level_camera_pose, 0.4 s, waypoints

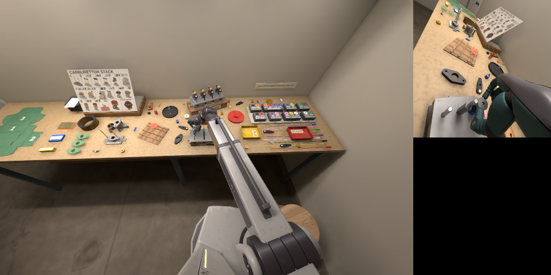R -82 742 599, 0 100 -2, -79 1 61, 5, tips 18 29 104, 18 65 105, 7 32 69, -8 29 64, -17 31 57. Base. Camera 1678, 0 82 58, 100 0 0
R479686400500600498421501561005t500500500i500500500m500500500r500500500l500500500 B500500500

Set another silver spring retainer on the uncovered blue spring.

R479687400500600498421501561000t500504497i501496498r500500499l501500502
